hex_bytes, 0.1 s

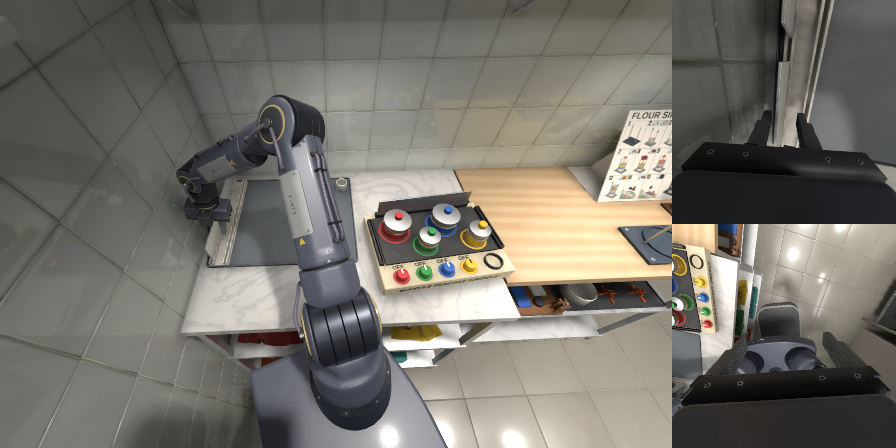R 399 254 -1, 0 100 0, 37 0 -93, 110. L -363 654 485, -15 99 -1, 99 15 4, 36. Base. Head 68 52. Camera 717, 0 79 61, 100 0 0

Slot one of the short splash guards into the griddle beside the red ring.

800800800800800800000800800800800800800FFF800800800800800
